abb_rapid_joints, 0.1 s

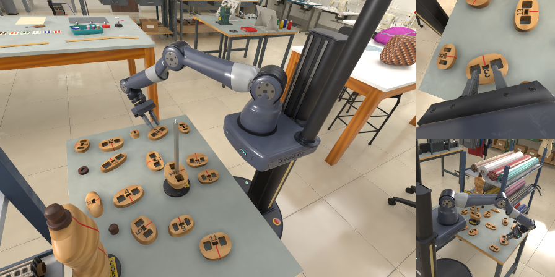R joints 50 91 30 7 100 9, 394 -361 789, -32 58 -75, 88 48 0, 33. Torso joints 580. Base. Camera 585 499 1448, -40 -65 -65, -89 45 9
MoveAbsJ [50.5,91.5,29.7,7.3,99.9,9.2], vmax, fine, tool0;
g_MoveTo 32.8;
Set_torso [580.1];
Set_base [0.0,0.0,0.0];

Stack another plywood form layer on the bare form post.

MoveAbsJ [50.2,91.2,34.4,7.4,95.6,8.9], vmax, fine, tool0;
Set_base [0.0,0.1,0.0];
